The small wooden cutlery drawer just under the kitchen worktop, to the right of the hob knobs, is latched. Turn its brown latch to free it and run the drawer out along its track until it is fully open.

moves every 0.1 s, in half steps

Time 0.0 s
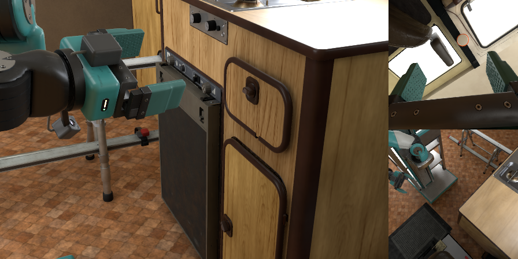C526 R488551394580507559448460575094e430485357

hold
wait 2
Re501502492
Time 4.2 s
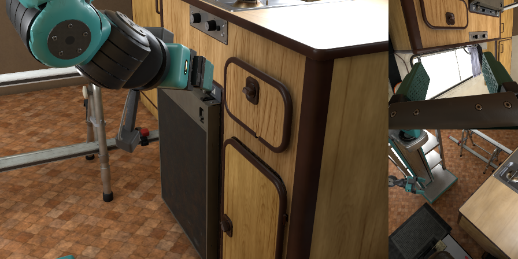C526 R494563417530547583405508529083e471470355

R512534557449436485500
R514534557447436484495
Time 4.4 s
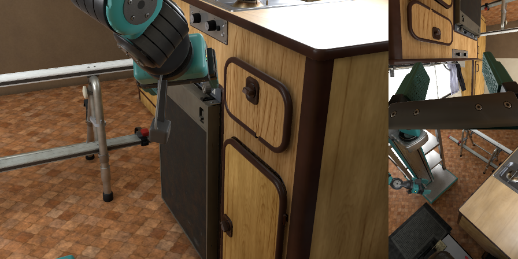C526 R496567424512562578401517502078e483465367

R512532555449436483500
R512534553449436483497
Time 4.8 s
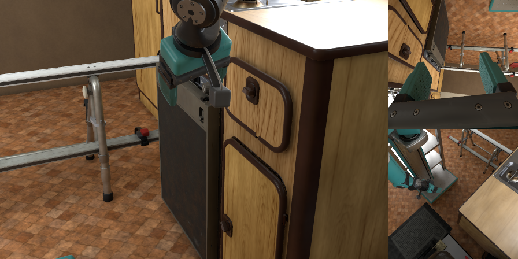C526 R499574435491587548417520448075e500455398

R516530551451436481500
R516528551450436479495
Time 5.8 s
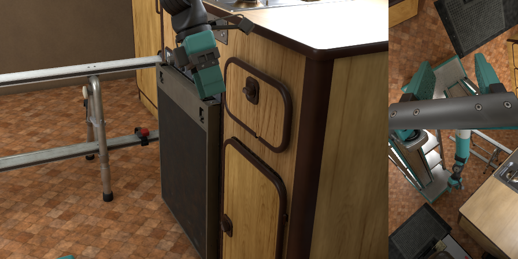C526 R508588464534586463519455413062e486467485

R514518555452438469500
R512516555454438469495
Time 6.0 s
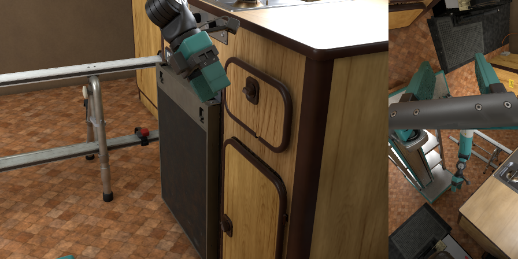C526 R510590470553574459532437429057e476477497

R510516557454438467500
R508516556456442467497
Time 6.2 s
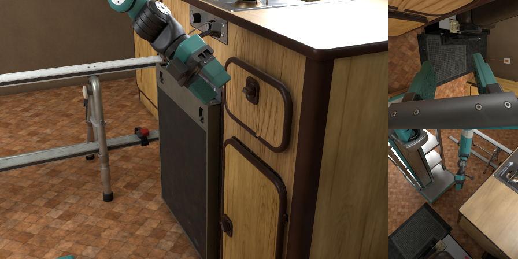C526 R511591477571559462538423449054e466488504

R504512552460450471500
R499510542466458476500
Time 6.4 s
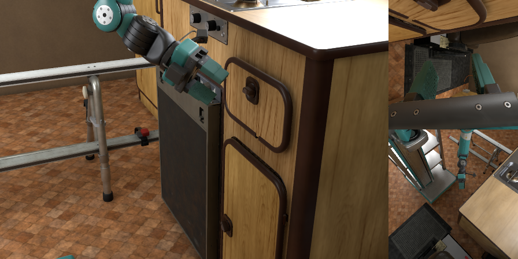C526 R512592482583546468537413468054e458499508

R498508528477470482500
R499504516487482489500
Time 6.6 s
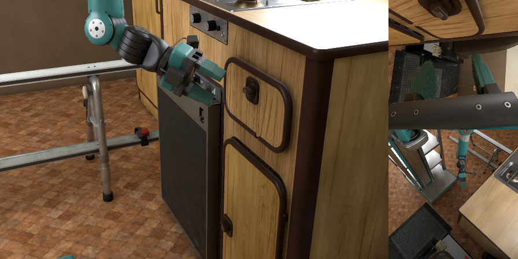C526 R511593485588539473534409478054e453506509

R501502508494492494500
R500500502498498498497
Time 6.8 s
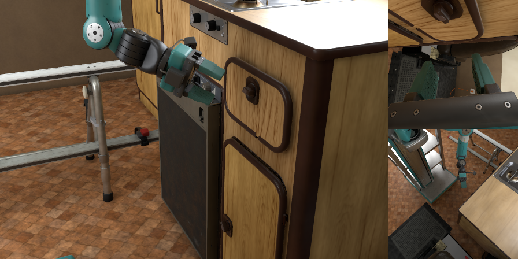C526 R511593486589537475533408480054e451508509

hold
R500500500500500500500
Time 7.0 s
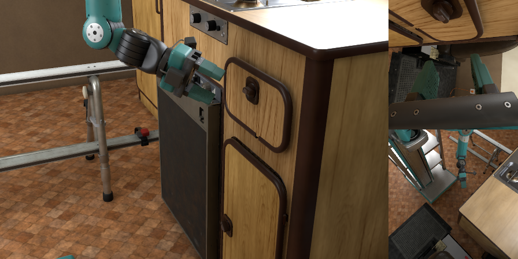C526 R511593486589537475533408480051e451508509

R500502500
hold
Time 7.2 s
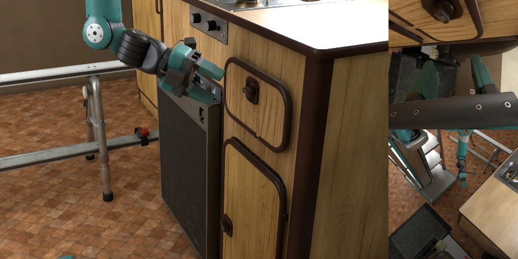C526 R511593486589537475533408481051e451509509

hold
hold
R508504503500500498500
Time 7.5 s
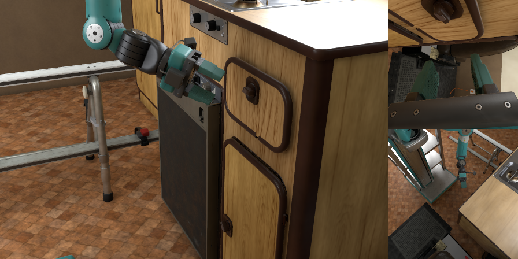C526 R511593486589537475533408480051e451509509

R519508509502500496496
R531514514504500494500
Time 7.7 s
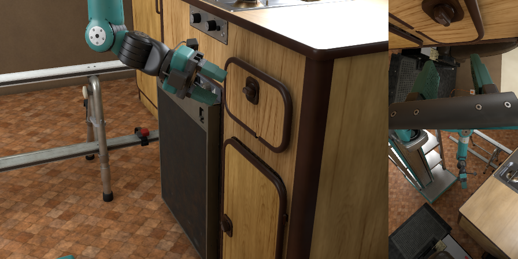C526 R513594487590536475532407480047e452510508

R541518519503500490500
R550520521505500486500
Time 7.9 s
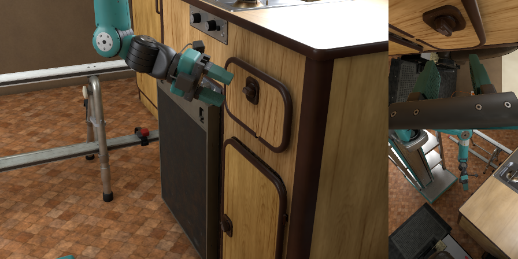C526 R518596489591533475528406479047e455514506

R548518521509500483495
R539512517509500481500
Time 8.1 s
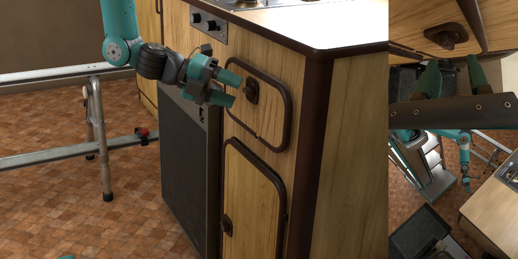C526 R523598491593528476522406476042e457520503

R529506514507500483500
R519504509505500488500
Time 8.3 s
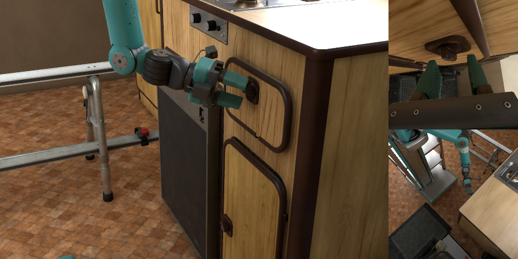C526 R527599493594522476516405473042e457525501

R510502505503500492500
hold
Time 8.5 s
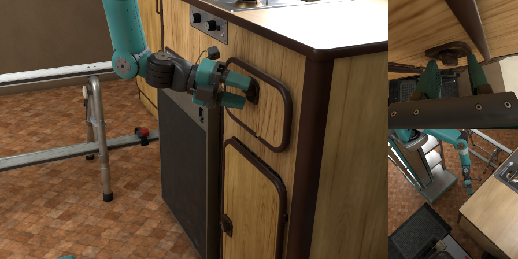C526 R528599493595520476513405472042e457528499

R502500500500498498497
R500500500500498500460
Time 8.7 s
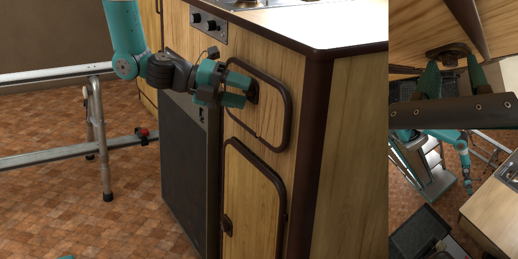C526 R528599493595519477512405472039e457528499

R500500500500500500461
hold
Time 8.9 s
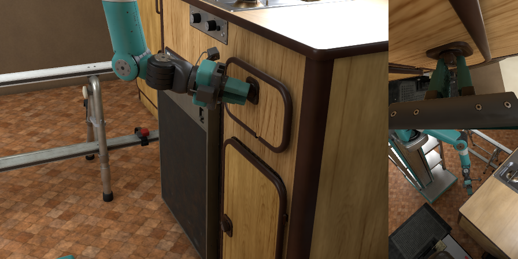C526 R528600493595519477512405472011e457529499

R500496502502500500500
hold
